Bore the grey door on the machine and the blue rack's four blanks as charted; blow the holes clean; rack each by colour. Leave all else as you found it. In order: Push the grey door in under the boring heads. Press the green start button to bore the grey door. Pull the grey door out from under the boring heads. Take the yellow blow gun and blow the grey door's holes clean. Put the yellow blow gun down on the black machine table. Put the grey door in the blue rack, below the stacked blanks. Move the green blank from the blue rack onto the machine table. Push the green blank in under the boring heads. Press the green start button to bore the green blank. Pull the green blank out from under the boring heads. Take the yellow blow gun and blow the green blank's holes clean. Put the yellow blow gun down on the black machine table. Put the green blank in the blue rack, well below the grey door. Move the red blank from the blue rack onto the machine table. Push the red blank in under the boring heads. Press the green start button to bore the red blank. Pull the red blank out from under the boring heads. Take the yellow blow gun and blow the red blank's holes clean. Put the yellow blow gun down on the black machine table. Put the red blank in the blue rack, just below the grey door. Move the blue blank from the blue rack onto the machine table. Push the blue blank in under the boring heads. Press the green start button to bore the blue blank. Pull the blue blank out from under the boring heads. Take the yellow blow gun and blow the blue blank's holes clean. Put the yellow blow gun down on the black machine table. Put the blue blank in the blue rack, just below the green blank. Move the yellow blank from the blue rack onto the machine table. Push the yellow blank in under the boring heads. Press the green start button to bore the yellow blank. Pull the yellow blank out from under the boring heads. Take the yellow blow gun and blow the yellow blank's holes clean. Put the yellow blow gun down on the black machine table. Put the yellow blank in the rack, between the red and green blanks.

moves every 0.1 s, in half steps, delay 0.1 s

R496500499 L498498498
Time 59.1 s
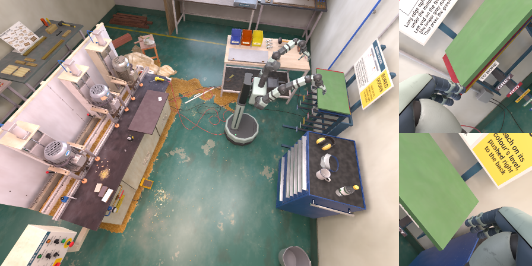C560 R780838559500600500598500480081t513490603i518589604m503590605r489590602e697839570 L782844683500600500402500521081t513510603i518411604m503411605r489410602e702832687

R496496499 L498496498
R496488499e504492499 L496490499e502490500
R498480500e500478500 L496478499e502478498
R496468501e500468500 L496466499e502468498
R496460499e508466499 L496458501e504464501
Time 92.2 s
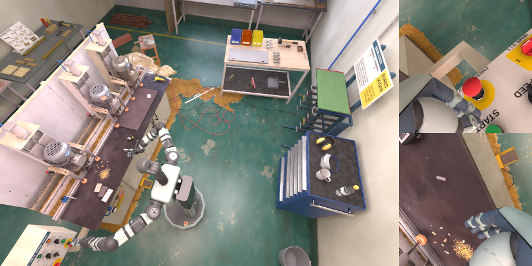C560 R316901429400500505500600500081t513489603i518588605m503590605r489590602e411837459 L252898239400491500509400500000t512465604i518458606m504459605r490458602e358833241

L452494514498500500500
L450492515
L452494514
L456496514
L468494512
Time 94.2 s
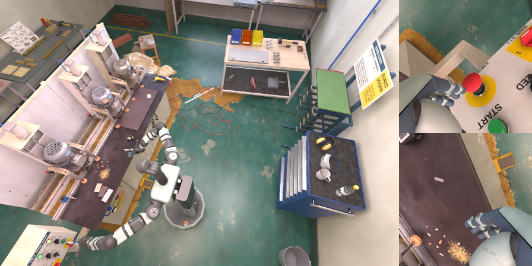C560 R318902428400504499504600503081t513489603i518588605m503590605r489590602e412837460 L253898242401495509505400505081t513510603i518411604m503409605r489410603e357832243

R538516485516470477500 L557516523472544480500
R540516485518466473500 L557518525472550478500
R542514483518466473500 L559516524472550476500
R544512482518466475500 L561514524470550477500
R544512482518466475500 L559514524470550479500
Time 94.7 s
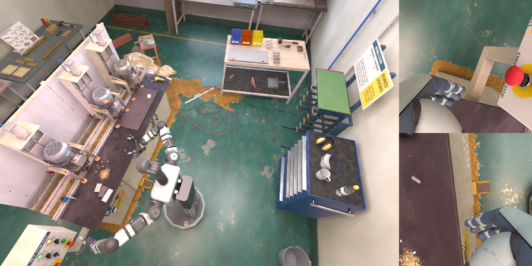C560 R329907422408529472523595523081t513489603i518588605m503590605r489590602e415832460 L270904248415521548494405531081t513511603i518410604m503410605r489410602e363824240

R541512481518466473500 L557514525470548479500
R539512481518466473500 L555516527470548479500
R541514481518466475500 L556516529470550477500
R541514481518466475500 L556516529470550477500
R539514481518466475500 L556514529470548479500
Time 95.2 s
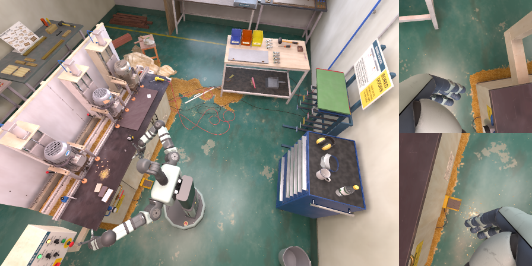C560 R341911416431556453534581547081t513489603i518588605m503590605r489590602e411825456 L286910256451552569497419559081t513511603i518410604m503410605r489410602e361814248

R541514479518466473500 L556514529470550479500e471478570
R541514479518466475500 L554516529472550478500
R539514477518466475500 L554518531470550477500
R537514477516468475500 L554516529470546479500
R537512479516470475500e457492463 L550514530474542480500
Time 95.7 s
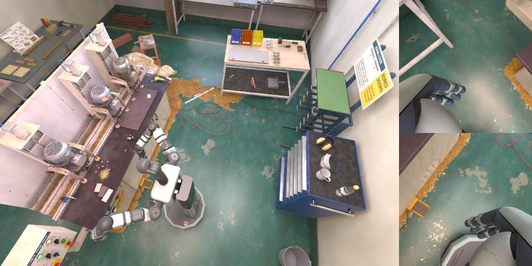C560 R352916410465577447532563571081t513489603i518588605m503590605r489590602e400818448 L302915264496578563516438577081t513511603i518410604m503410605r489410602e354808267

R530510485511476482500e467498471 L538512522481532485500
R520506488508484488500 L527508516486522490500
L514502508493512495500
R504500497502498498500
hold
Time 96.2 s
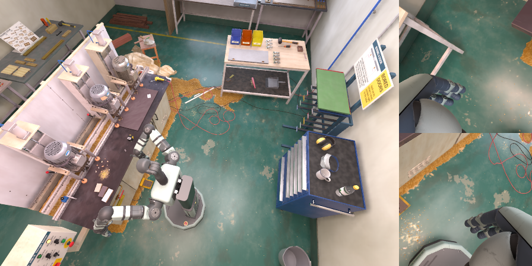C560 R358918407483585450528553580081t513489603i518588605m503590605r489590602e393816441 L310918268518585550527447580081t513511603i518410604m503410605r489410602e351807281

hold
hold
hold
R502500502
R500500502
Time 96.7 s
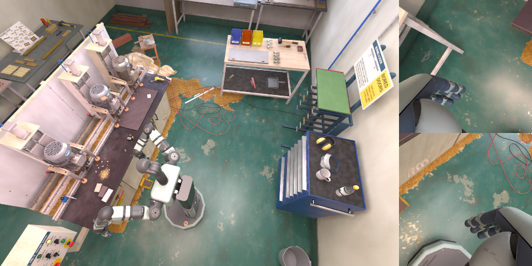C560 R358918407483585450528553580081t513489603i518588605m503590605r489590602e392816440 L310918268518585550527447580081t513511603i518410604m503410605r489410602e351807281

hold
hold
hold
hold
B501497500
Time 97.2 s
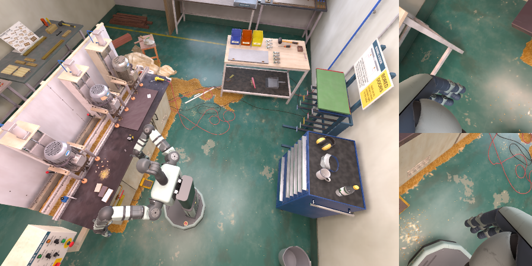C560 R357919408483585450528553580081t513489603i518588605m503590605r489590602e392816440 L310918267518585550527447580081t513511603i518410604m503410605r489410602e351807281

B501492500
B502487500
B503483501
B504479501
B505475500
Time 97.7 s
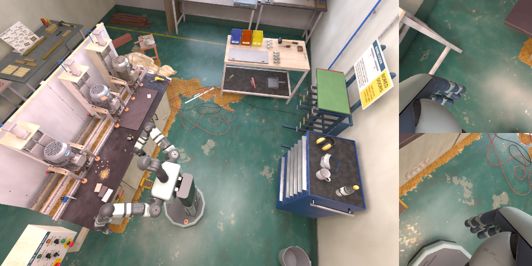C560 R358918413484585450527553580081t513489603i518588605m503590605r489590602e393816445 L311918273517585550527447580081t513511603i518410604m503410605r489410602e352807286

B505471500
B506467500
L500502498 B507462500
R493502495500500500500 B508459501
R491504497 B509456501
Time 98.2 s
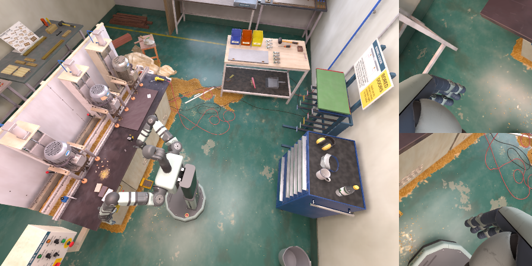C560 R360918432483585450527553580081t513489603i518588605m503590605r489590602e393817462 L314917292517585550527447580081t513511603i518410604m503410605r489410602e353808302

B509453502
B509450502
B509446502
B510444501
B510440501
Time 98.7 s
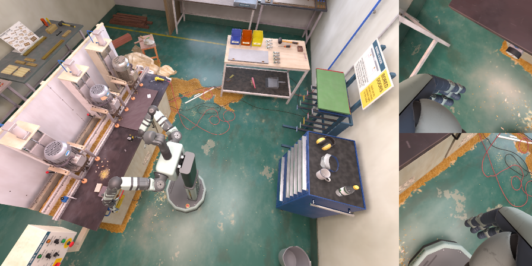C560 R360918459483585450527553581081t513489603i518588605m503590605r489590602e395816489 L314918318517585551527447580081t513511603i518410604m503410605r489410602e355807329

B511438501
B512436502
B512435502
B512432502
B513431501
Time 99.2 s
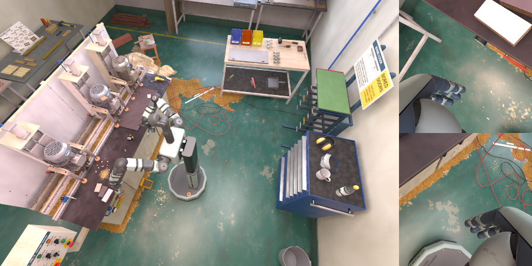C560 R361919494484585450526553581081t513489603i518588605m503590605r489590602e396817524 L316918353517585551526447580081t513511603i518410604m503410605r489410602e357808363

B513430501
B513430502
B513429502
B513428502
B513429502
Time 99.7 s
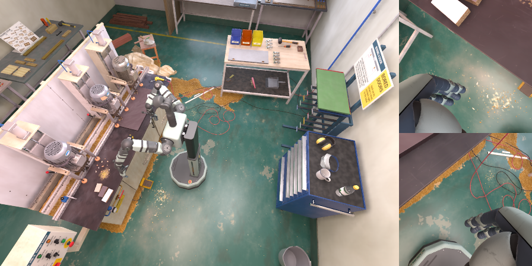C560 R363918533484585450526553581081t513489603i518588605m503590605r489590602e398816563 L319918392516585551526447581081t513511603i518410604m503410605r489410602e359807402

B513429501
B513430501
B513430502
B513430502
B512432502
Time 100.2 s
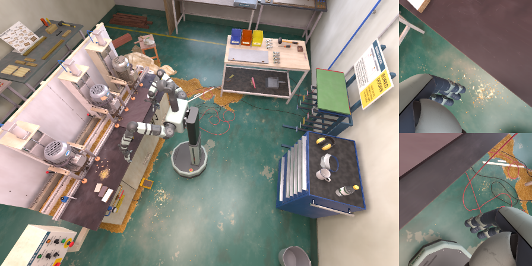C560 R365918572484585449525553581081t513489603i518588605m503590605r489590602e399816602 L321918430516585551525447581081t513511603i518410604m503410605r489410602e361807441

B511435501
B511436501
B512438501
B511442502
B510443502
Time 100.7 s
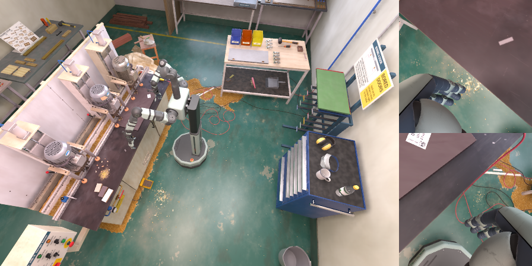C560 R366918607485585449525553581081t513489603i518588605m503590605r489590602e400816638 L323918466516585551525447581081t513511603i518410604m503410605r489410602e363807477

B510446501
B510449501
B509453501
B508455501
B507458501
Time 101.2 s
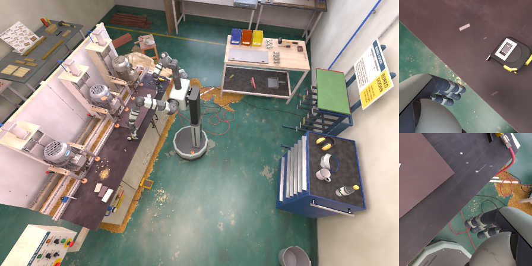C560 R366919633485585449524553581081t513489603i518588605m503590605r489590602e400816667 L324918492516585551524447581081t513511603i518410604m503410605r489410602e364807506

B507463501
B506467501
B505471501
B504475501
B504479500
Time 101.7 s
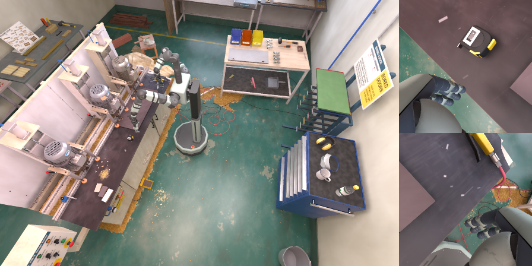C560 R367919655485585449524553581081t513489603i518588605m503590605r489590602e400816687 L325918513515585551524447581081t513511603i518410604m503410605r489410602e365807526

B503483500
B502488500
B502492501
hold
hold
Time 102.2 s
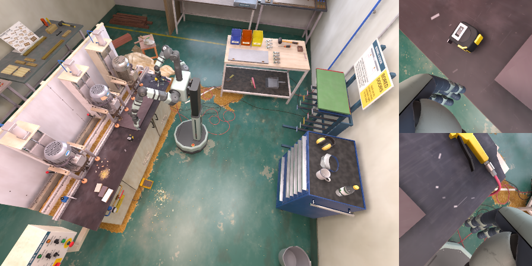C560 R367919662485585449524553581081t513489603i518588605m503590605r489590602e400816696 L325918520515585551524447581081t513511603i518410604m503410605r489410602e366807534

hold
hold
hold
hold
R490506504 L492506503
